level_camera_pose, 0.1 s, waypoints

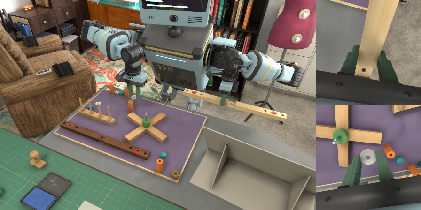R -100 636 871, -1 100 0, -91 -1 42, 27. L 312 664 871, 0 100 0, 41 0 91, 33. Base. Camera 798, 1 62 78, 100 -1 0
R475659468499600500409499542027 L578666468500600500541500591033 B500500500

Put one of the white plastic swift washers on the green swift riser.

R486658458499600500409499542000 L578666468500600500540500592024
